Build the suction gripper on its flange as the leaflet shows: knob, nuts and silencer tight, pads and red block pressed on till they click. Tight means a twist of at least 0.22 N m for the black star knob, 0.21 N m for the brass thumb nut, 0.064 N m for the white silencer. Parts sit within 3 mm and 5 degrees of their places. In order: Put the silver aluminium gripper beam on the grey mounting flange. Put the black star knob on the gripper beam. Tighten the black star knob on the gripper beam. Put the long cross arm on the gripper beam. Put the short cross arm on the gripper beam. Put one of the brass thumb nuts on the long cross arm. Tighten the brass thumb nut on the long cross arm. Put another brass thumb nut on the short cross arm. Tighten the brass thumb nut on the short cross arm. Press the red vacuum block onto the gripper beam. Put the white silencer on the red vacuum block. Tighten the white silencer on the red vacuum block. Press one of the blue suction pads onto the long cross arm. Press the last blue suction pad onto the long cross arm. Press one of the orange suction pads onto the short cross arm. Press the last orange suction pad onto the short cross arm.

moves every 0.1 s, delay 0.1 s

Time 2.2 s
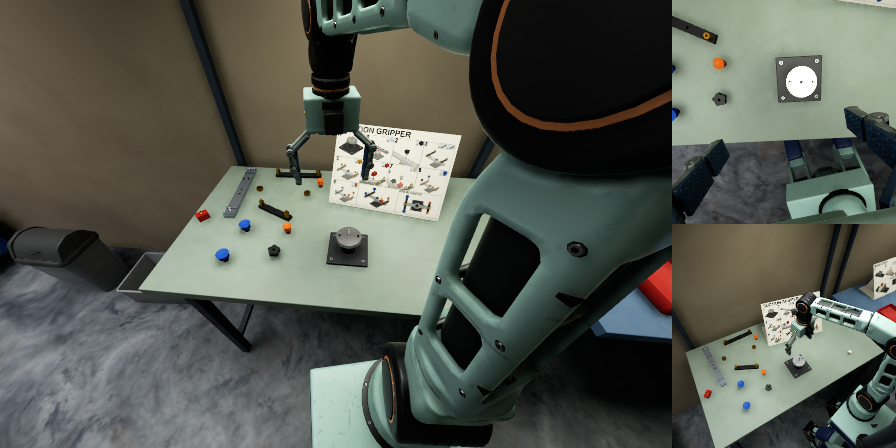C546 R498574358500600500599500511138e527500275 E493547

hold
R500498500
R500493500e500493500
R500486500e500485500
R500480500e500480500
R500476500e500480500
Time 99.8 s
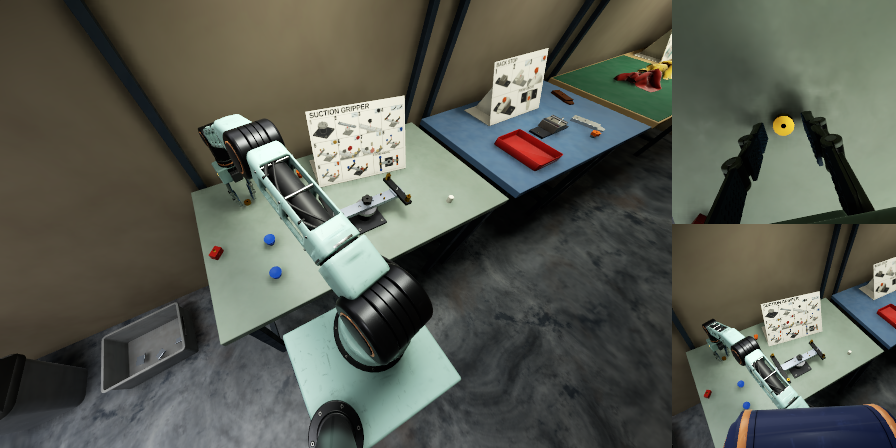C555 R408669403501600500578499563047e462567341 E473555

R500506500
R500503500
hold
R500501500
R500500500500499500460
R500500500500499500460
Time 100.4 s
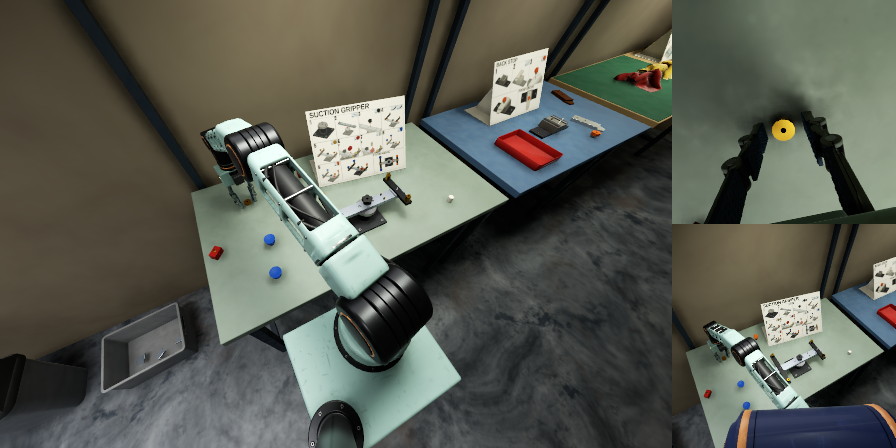C555 R408672403500600500578499563047e461569342 E473555

R500500500500500500460
R500500500500500500460
hold
hold
hold
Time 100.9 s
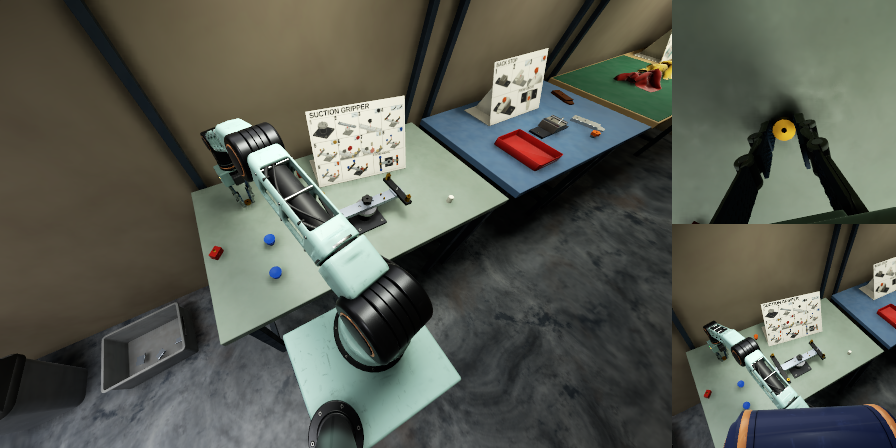C555 R408672403500600500577499563027e461569342 E473555

hold
R504496499500497500500
R509491497500492500500
R517482494500484500500
R525474490500476500500
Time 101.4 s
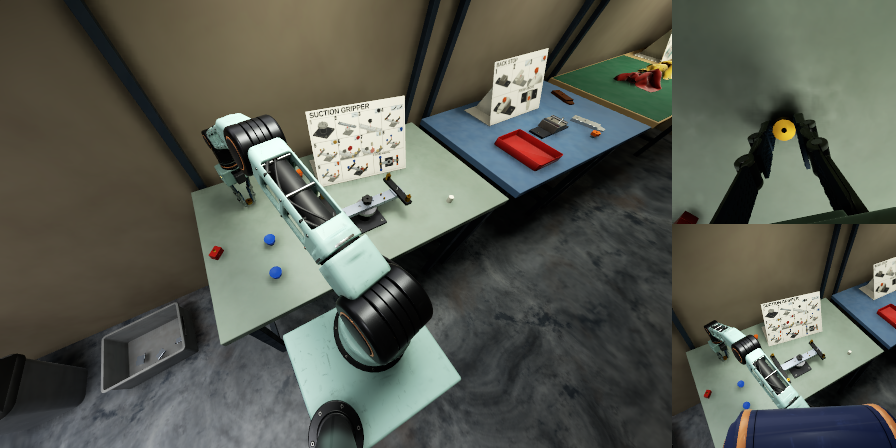C555 R411669402500600501571499570026e463565341 E473555

R534466486500468500500
R542463485499464499500
R547461483499462499500
R548462482499462499500
R549468482499461499500
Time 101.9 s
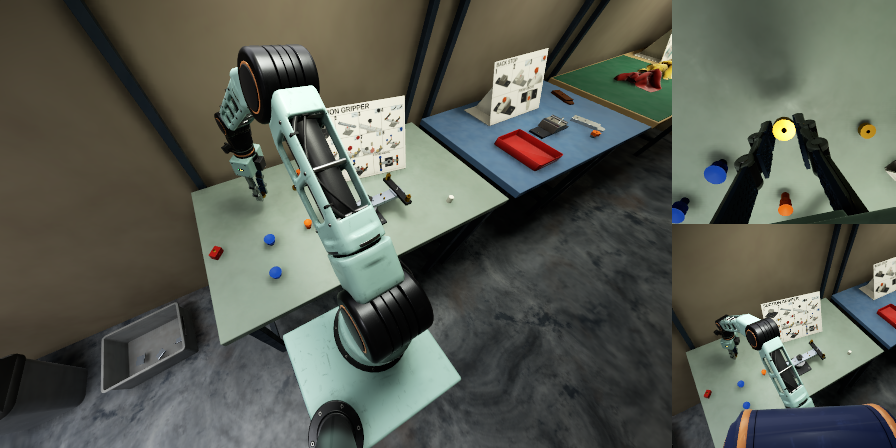C555 R433651394500600502515498599026e479537338 E473555

R549476482499461499500
R549485482498462498500
R549492482499462499500
R549497482499462499500
R549499483499462499500
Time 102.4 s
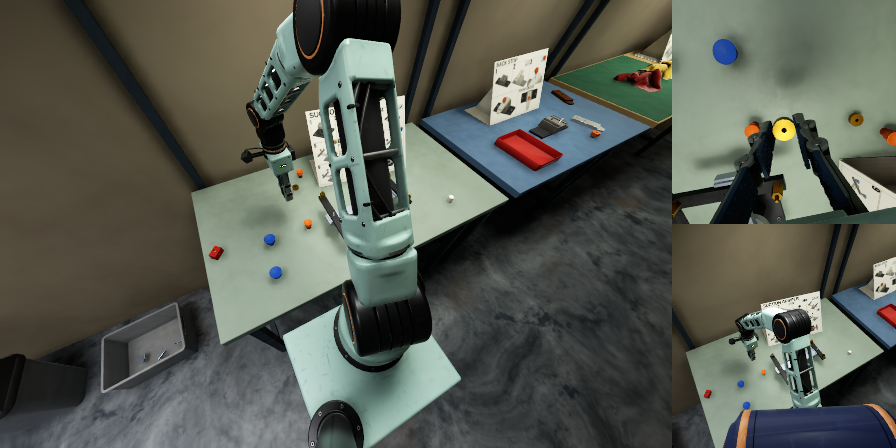C555 R460641384500600502445499583026e502519330 E473555

R549500483499461499500
R548500482499461500500
R546500482499462500500
R543500484499463499500
R536500487499467499500
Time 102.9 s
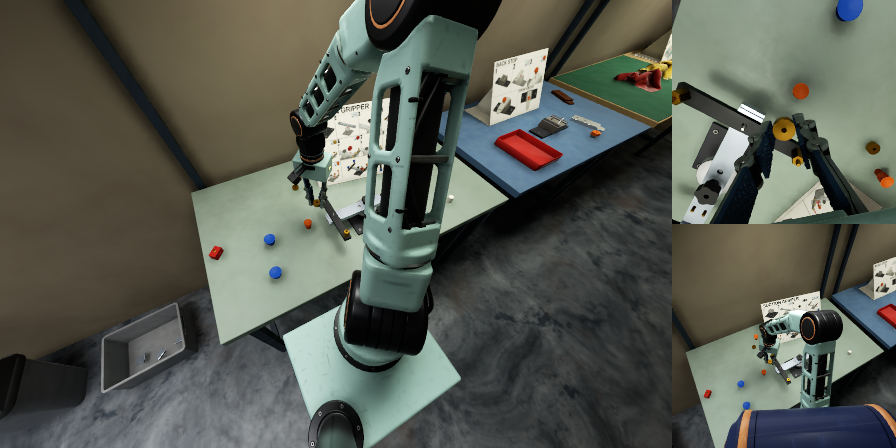C555 R486641375500600501403500524026e521511322 E473555

R529501490500472500500
R519503493500481500500
R511505495499488499500
R505504498
R501501500500499500500
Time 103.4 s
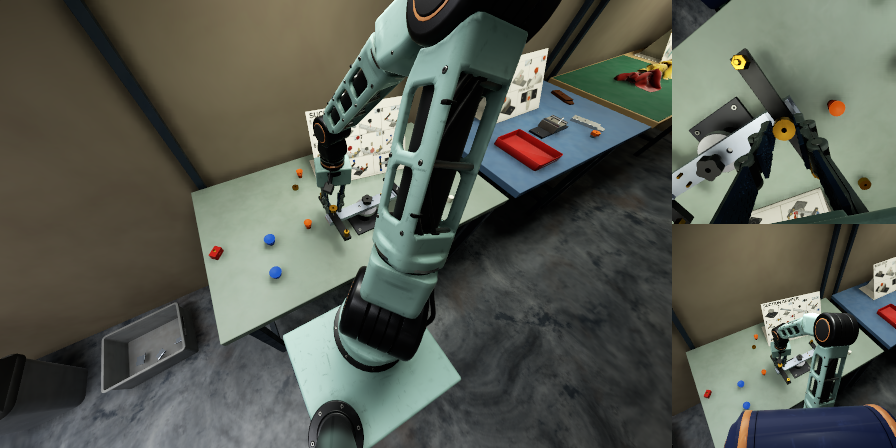C555 R498643370501600500401501485026e530510318 E473555

hold
hold
R500501500500500500500
hold
R500503500
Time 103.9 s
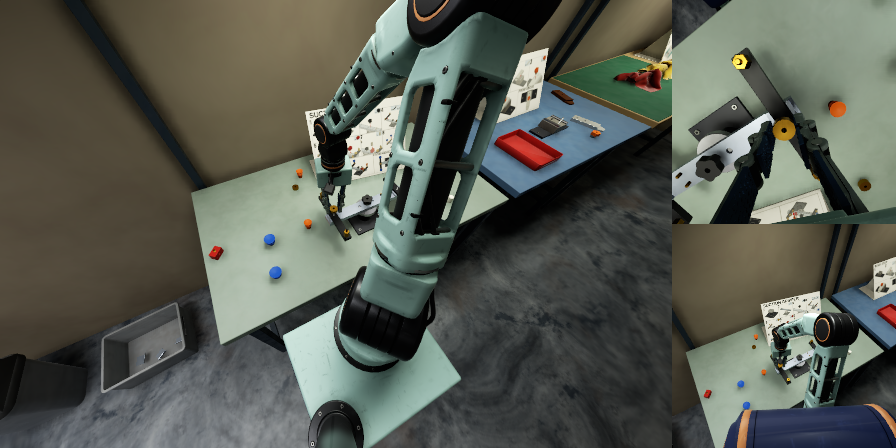C555 R498643370501600500401501485026e530510318 E473555

R500504501
R500504501
R500504500
R500506500
R500507500
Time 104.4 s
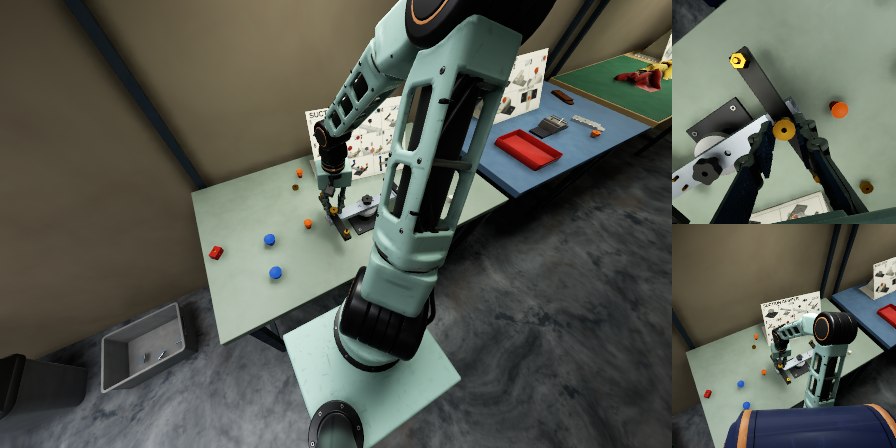C555 R498645370501600500401501485026e530511320 E473555

R500506500
R500503500
R500501500
hold
hold
R500501500500509500500
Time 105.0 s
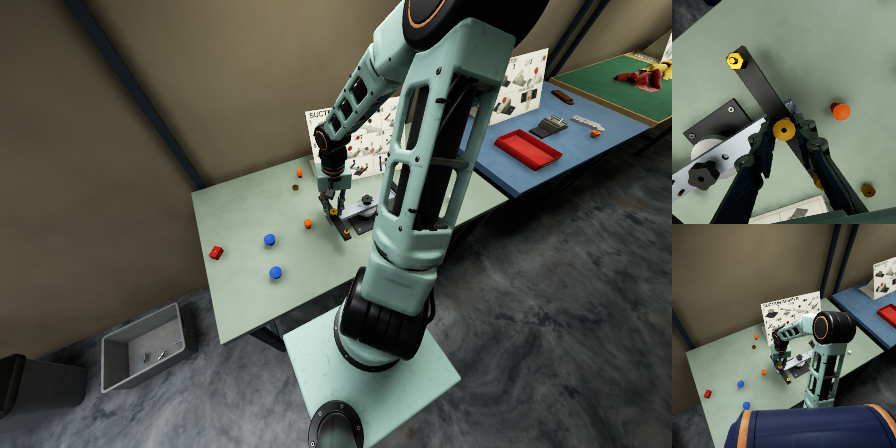C555 R498647370501600500401501485026e530512321 E473555

R500501500500520500500
R500501500500534500500
R500501500500546500500
R500501500500551500500
R500501500500552500500
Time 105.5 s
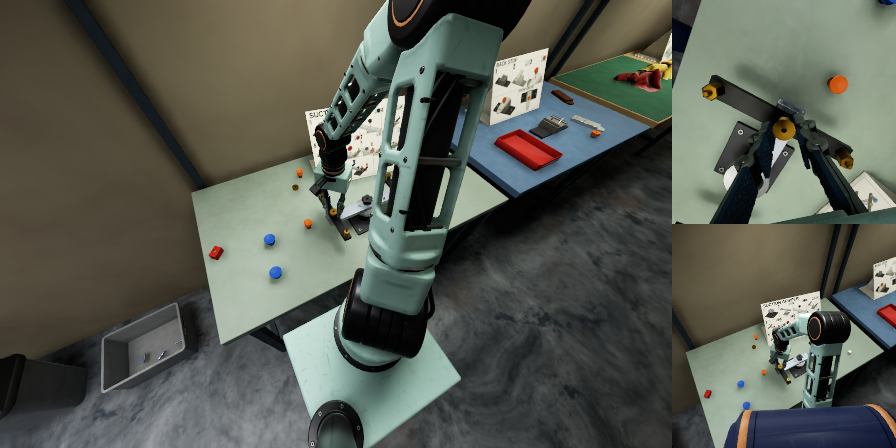C555 R498647370500600500409500542026e526511320 E473555

R500501500500553500500
R501501500500554499500
R501501500500553499500
R501501500500553500500
R501501500500553500500
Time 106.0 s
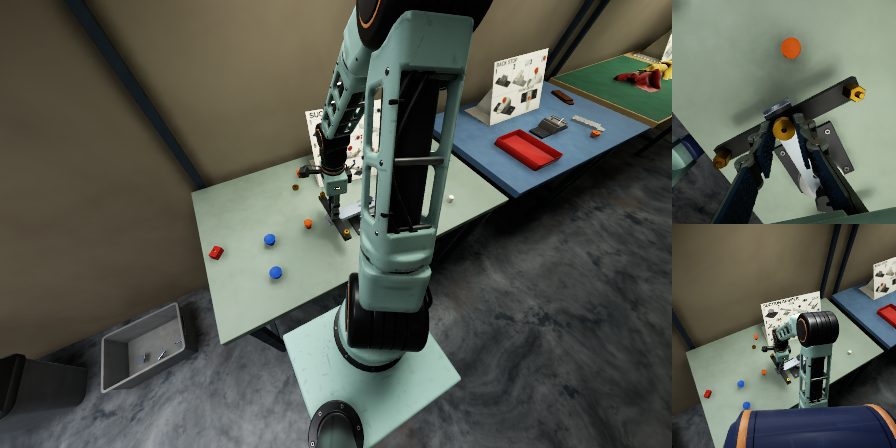C555 R498647370500600500487500599026e517509319 E473555

R501501500500552500500
R501501500500552500500
R501501500500552500500
R500501499500553500500
R500501499500553500500
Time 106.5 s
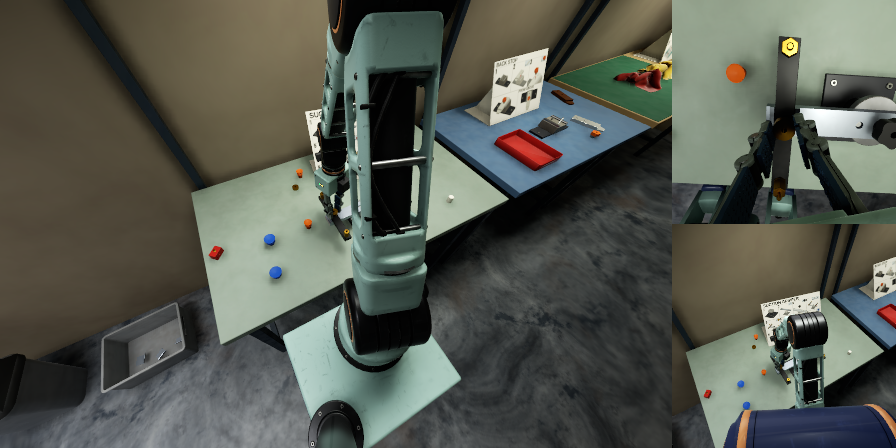C555 R498647370500600501570500571026e510508317 E473555

R500501499499553500500
R500501499499553500500
R500501499500553500500
R500501499500552500500
R500501499500552500500
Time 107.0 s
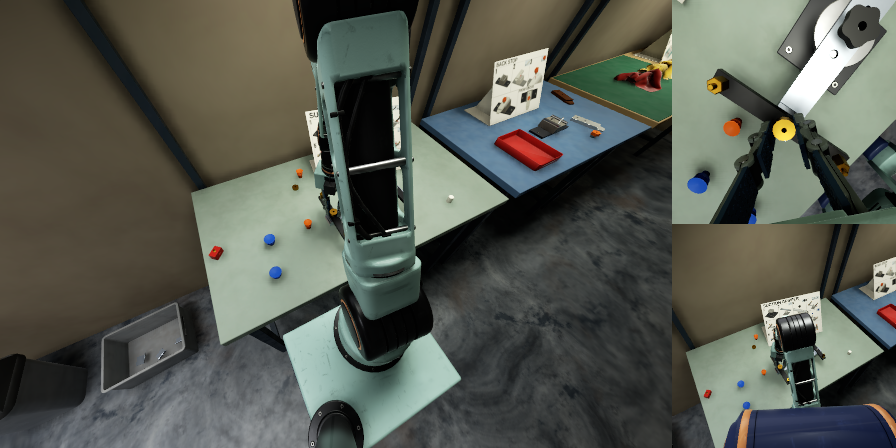C555 R498647370500600501595500468026e502509315 E473555

R500501499500552500500
R500501500500552500500
R500501500500552500500
R500501500500553500500
R500501500500552500500
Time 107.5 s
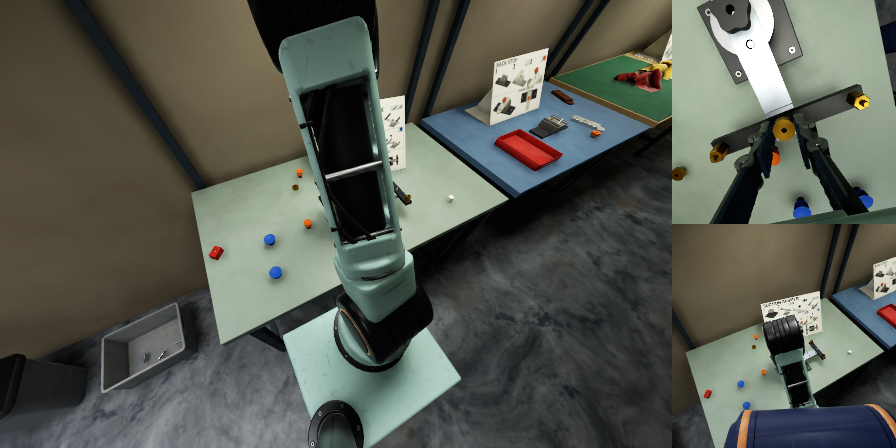C555 R498647370500600500534500406026e494510314 E473555

R500501500500552500500
R500501500500549500500
R500501500500538500500
R500501500500526500500
R500501500500513500500
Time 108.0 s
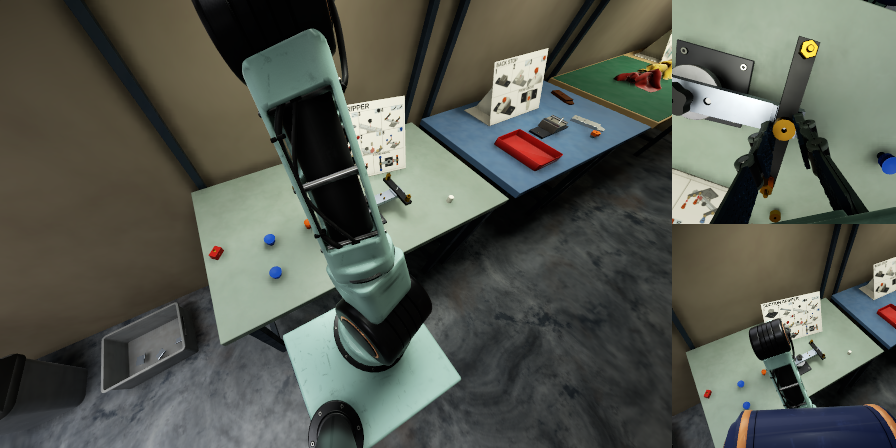C555 R498647370500600500442500418026e486512313 E473555

hold
hold
R500501500500499500511
hold
hold
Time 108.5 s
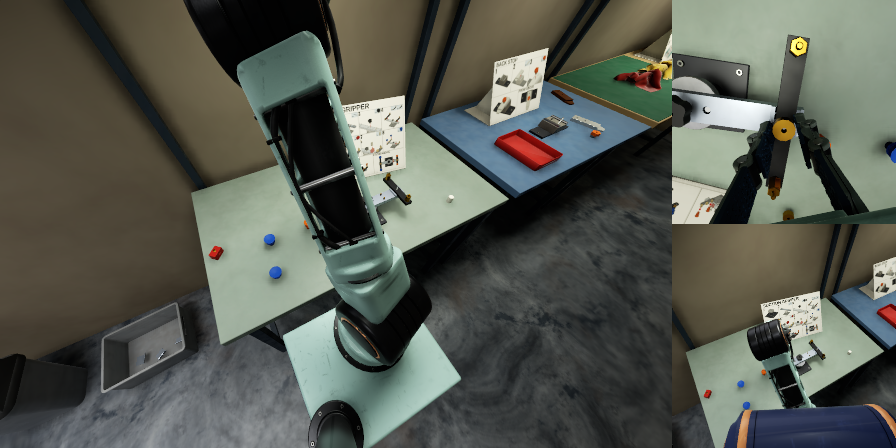C555 R498647370500600500437500422029e485512312 E473555

hold
R500500500500499500500
R500500500500491500500
R500500500500481500500
R500500500500467500500
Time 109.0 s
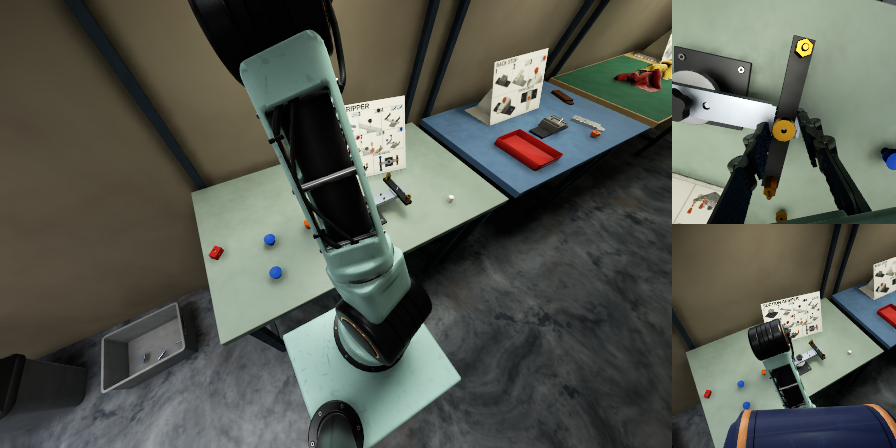C555 R498647370500600500445500416037e486512313 E473555

R500500501500455500500
R500499500500449500500
R500499500500448500500
R500500500500448500500
R500500500500448500500
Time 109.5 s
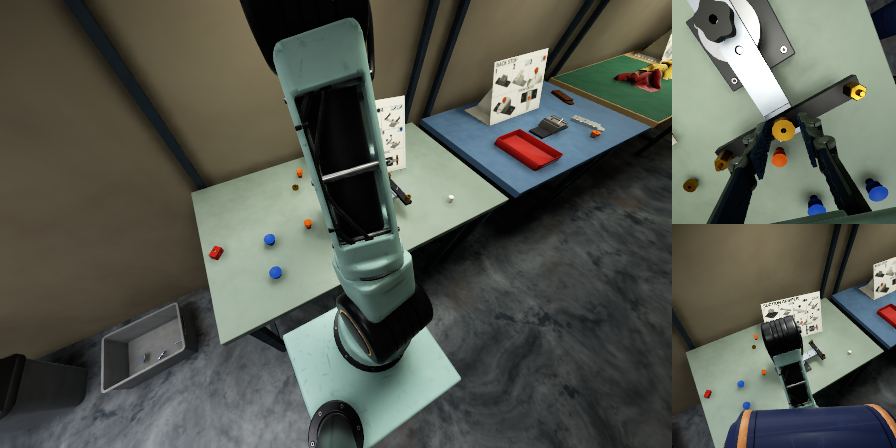C555 R498647370500600501530501405037e493510314 E473555

R500500500500448500500
R500500500500449500500
R500500500499447500500
R500500500499448500500
R500500500500448500500
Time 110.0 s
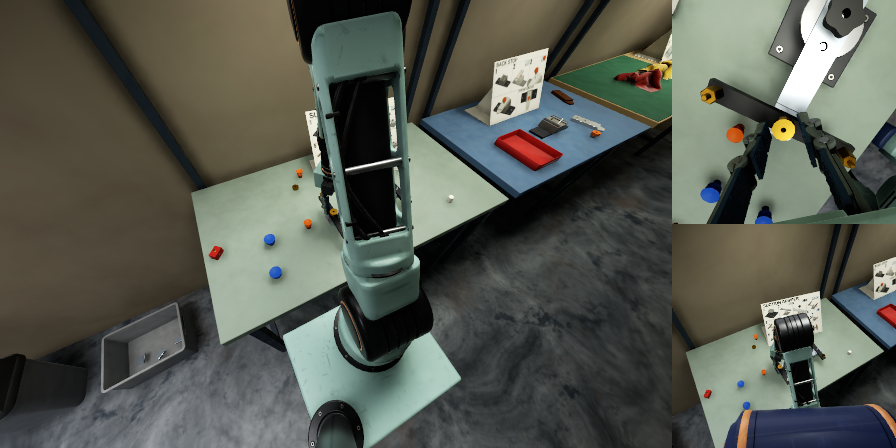C555 R498647370500600500596500474037e501509315 E473555

R500499500500448500500
R500499500500449500500
R500500500500449500500
R500501500499448500500
R500500500499448500500
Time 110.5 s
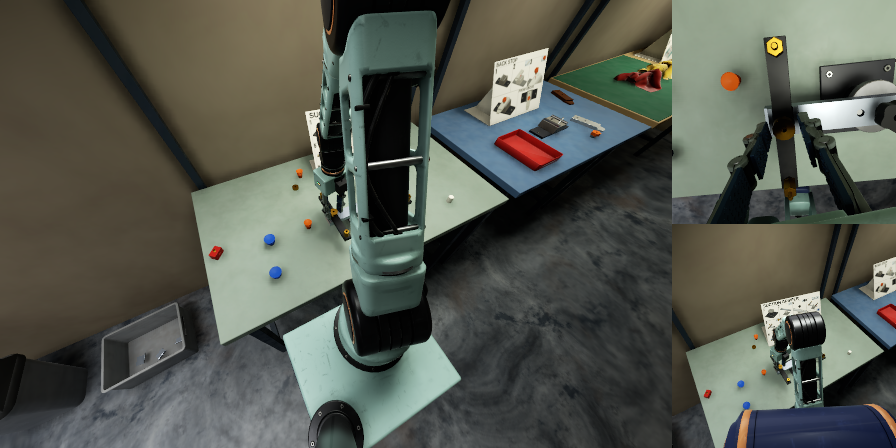C555 R498647370501600501575499567037e509508317 E473555

R500500500500447500500
R500500500500448500500
R500500500500448500500
R500500500500448500500
R500500500500448500500
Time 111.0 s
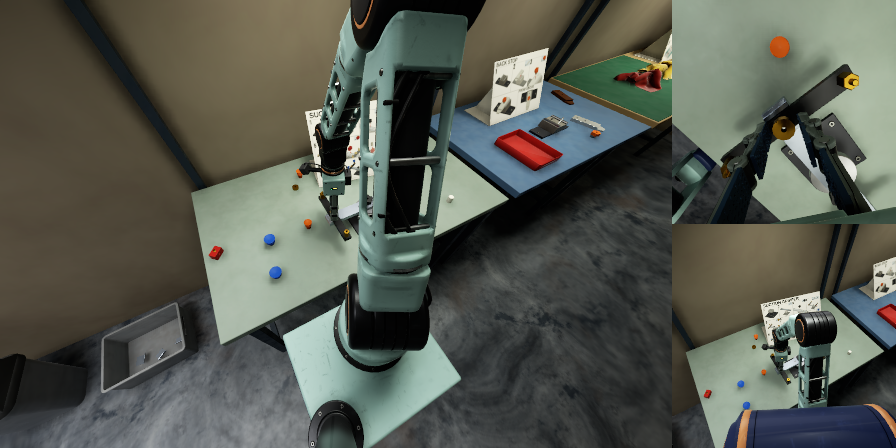C555 R498647370501600501484500599037e516509318 E473555

R500500500500448500500
R500500500500448500500
R500500500500452500500
R500500500499463500500
R500500500499475500500
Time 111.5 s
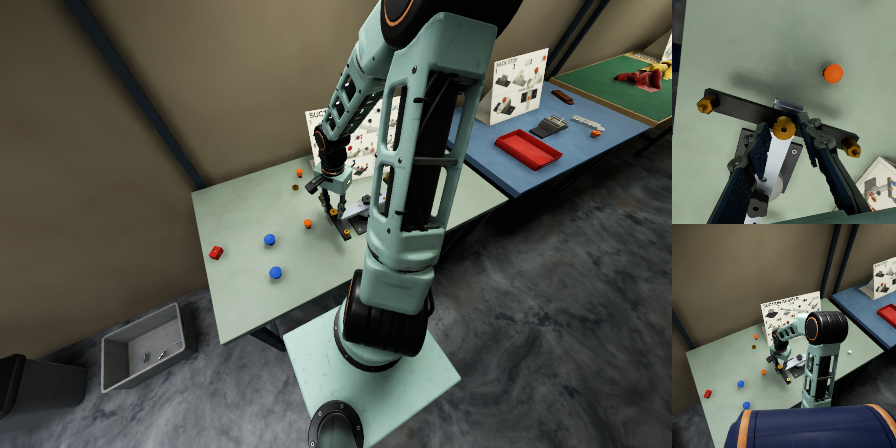C555 R498647370501600501410501544037e524510320 E473555

R500500500500487501500
hold
hold
R500500500500501500462
hold
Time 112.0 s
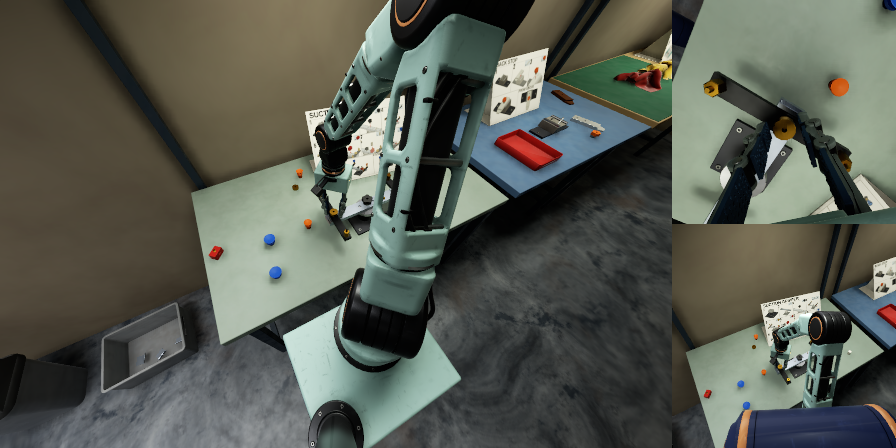C555 R498647370500600500404500528037e526511320 E473555

hold
hold
R500500500
hold
R500500500500501500500
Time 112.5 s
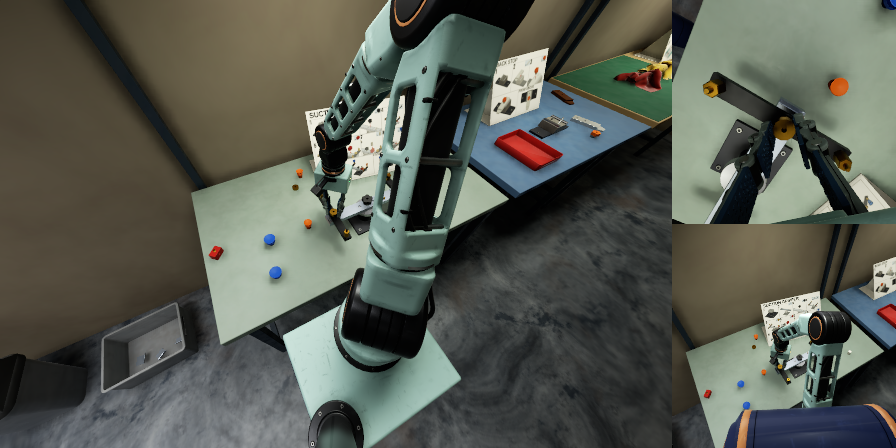C555 R498647370500600500404500529026e526511320 E473555

R500500500500509500500
R500500500500519500500
R500500500500533500500
R500500500500545500500
R500500500500550499500
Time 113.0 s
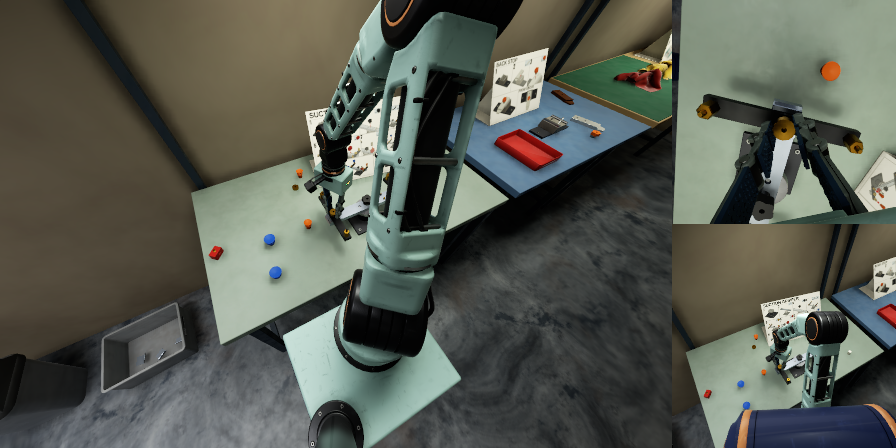C555 R498647370500600501422500563025e524510320 E473555

R500500500500552499500
R500500500500552500500
R500500500500552500500
R500500500500551500500
R501500500500552500500
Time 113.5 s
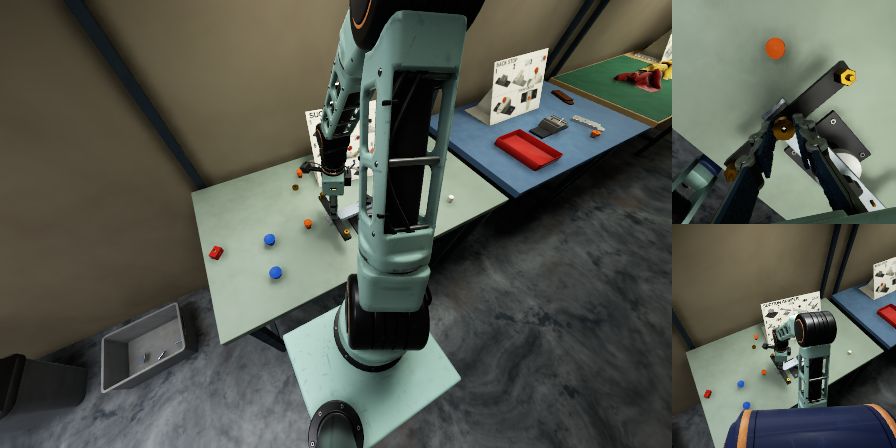C555 R498647370500600501510499599025e516509318 E473555

R501500500500552500500
R501500500500552500500
R500500500500552500500
R500500500500552500500
R500500500500552500500
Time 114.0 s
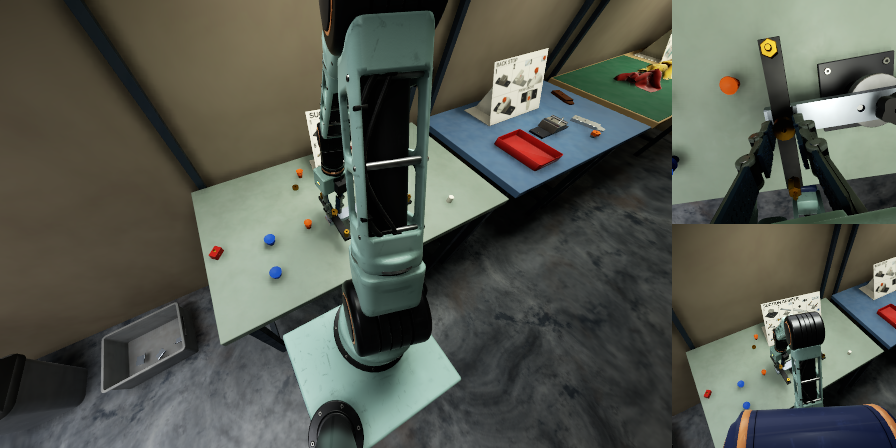C555 R498647370500600501589499545025e508508317 E473555

R500500500500552500500
R500500500500551500500
R500500500500552500500
R500500500500552500500
R500500500500552500500
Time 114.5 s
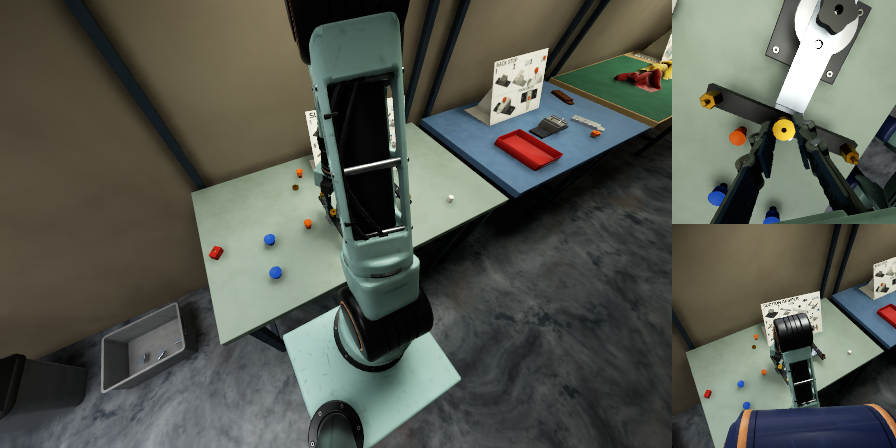C555 R498647370500600500586500448025e501509315 E473555

R500500500500552500500
R500500500500552500500
R500500500500551500500
R500500500500552500500
R500500500501552500500
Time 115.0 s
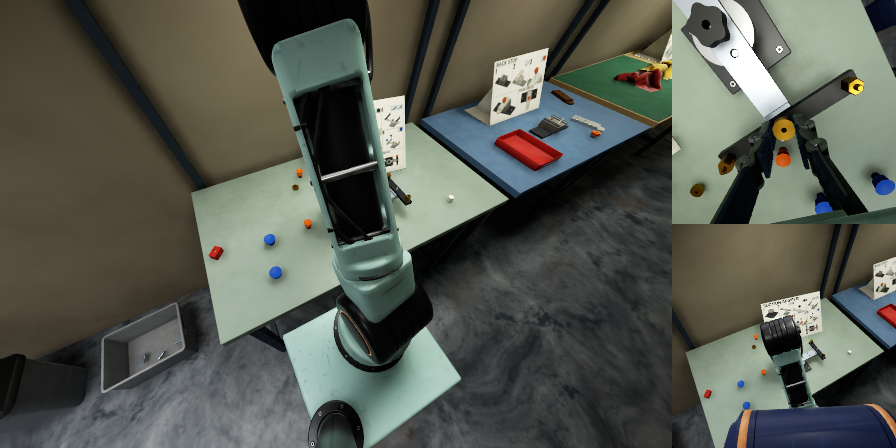C555 R498647370500600500514500401025e493510314 E473555

R500500500501550500500
R500500500500538500500
R500500500500525500500
R500500500500513500500
hold
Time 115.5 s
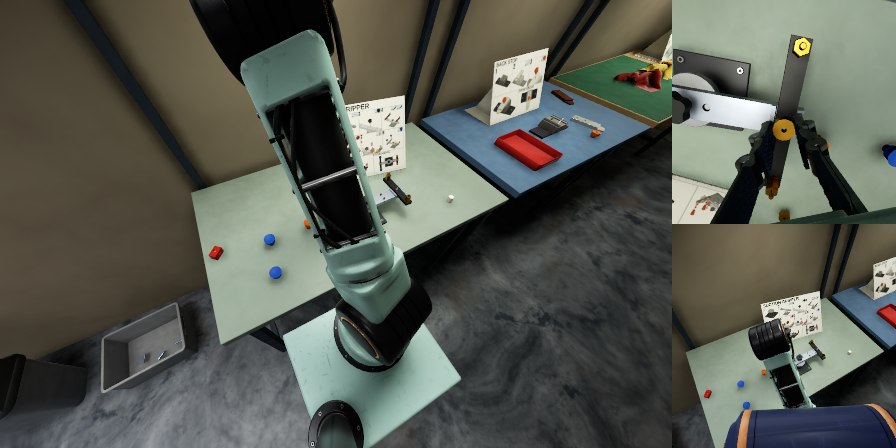C555 R498647370499600500438500422025e486512313 E473555

hold
R500500500500500500513
hold
hold
hold
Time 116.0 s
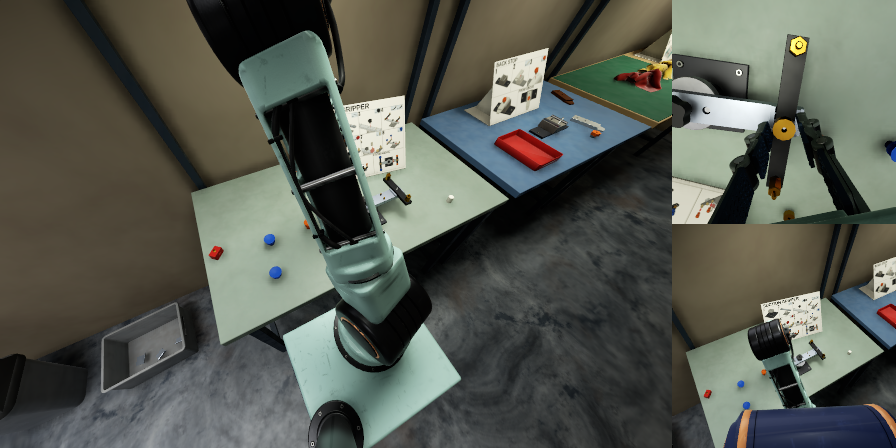C555 R498647370499600500436500423038e486512313 E473555

R500500500500498500500
R500500500500491500500
R500500500500481500500
R500500500500466500500
R500499500500455500500
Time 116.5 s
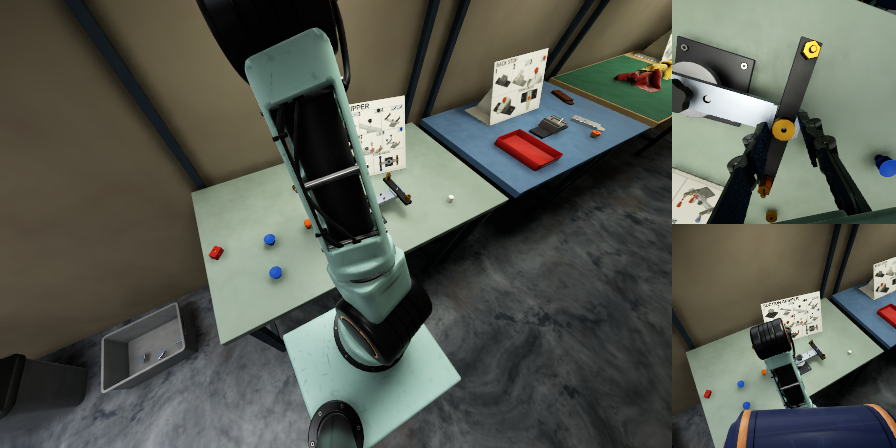C555 R498647370499600500455500411038e487512313 E473555

R500499500500450500500
R500500500500449500500
R500500500500449500500
R500500500500448500500
R500500500500447500500
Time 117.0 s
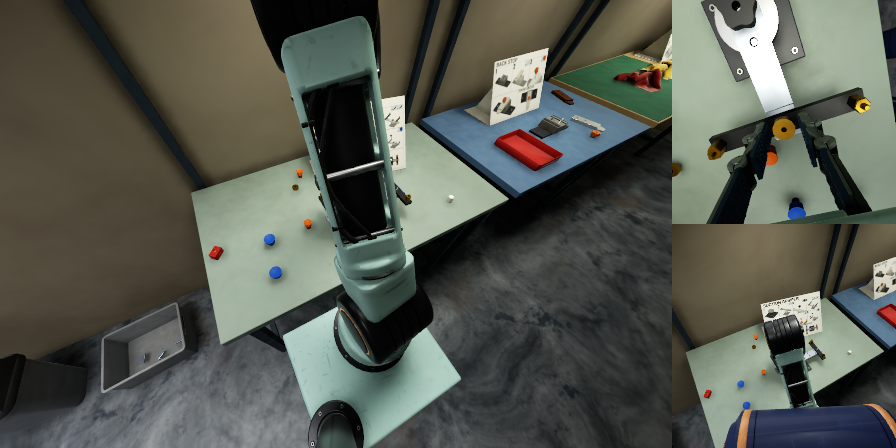C555 R498647370500600500548500412038e495510314 E473555

R500500500500449500500
R500500500500448500500
R500500500500447500500
R501500500499448500500
R500500500499449500500
